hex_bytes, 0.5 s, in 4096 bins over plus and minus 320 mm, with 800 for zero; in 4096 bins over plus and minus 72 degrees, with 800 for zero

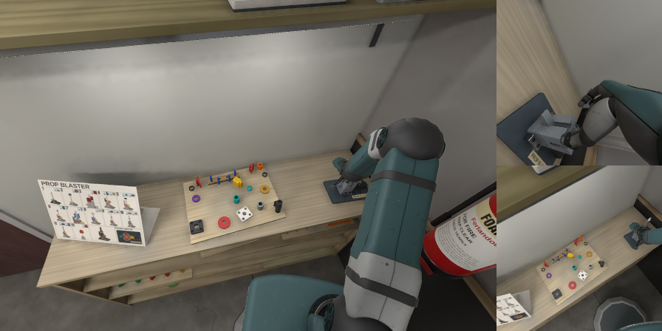R 428 784 580, 48 87 10, -21 1 98, 42, tips 16 7 124, 15 85 125, 6 43 74. Base. Head 11 51. Camera 927, 0 78 63, 100 0 0

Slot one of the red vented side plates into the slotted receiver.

9718CF7727957DF752CF680086280180079C801800800800800800800800800
